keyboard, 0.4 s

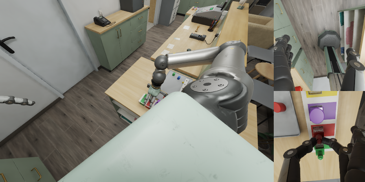R 120 620 339, -2 100 -4, -55 -5 -83, 8, tips 0 -14 143, 23 78 145, 0 11 145, -23 78 145. L -482 326 110, 0 100 0, 79 0 62, 126, tips 0 76 145, 23 -74 147, 0 -74 147, -23 -74 147. Base. Head -38 57. Camera 1579, 0 84 54, 100 0 0

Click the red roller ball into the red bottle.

R> r10 w1 x8 thumb 0 -31 17 middle 0 42 31 L> w1
